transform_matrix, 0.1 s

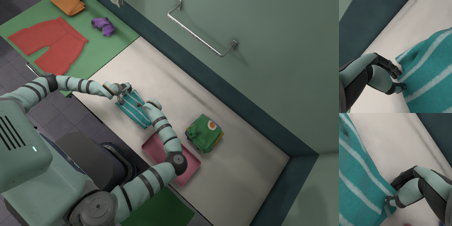R 511 -67 20, -34 -2 -94, 94 4 -34, 25, tips 13 21 105, 18 58 105, 3 59 105. L 508 140 14, 0 -1 -100, -100 -10 0, 20, tips 12 -21 105, 18 -53 106, 3 -54 105. Base. Camera 266 -272 1037, 29 13 -95, 65 -75 10
right matrix: -0.045 0.938 -0.343 0.511 0.999 0.041 -0.019 -0.067 -0.003 -0.344 -0.939 0.020; gripper: 0.025; thumb: 0.013 0.021 0.105; index: 0.018 0.058 0.105; middle: 0.003 0.059 0.105
left matrix: 0.097 -0.995 -0.002 0.508 -0.995 -0.097 -0.007 0.140 0.007 0.002 -1.000 0.014; gripper: 0.020; thumb: 0.012 -0.021 0.105; index: 0.018 -0.053 0.106; middle: 0.003 -0.054 0.105
base: 0.000 0.000 0.000

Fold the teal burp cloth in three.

right matrix: -0.045 0.938 -0.344 0.509 0.999 0.041 -0.019 -0.068 -0.004 -0.345 -0.939 0.019; gripper: 0.016; thumb: 0.013 0.024 0.105; index: 0.018 0.052 0.106; middle: 0.003 0.054 0.105
left matrix: 0.098 -0.995 0.000 0.508 -0.995 -0.098 -0.006 0.140 0.006 0.000 -1.000 0.011; gripper: 0.009; thumb: 0.013 -0.026 0.105; index: 0.018 -0.046 0.106; middle: 0.003 -0.049 0.105
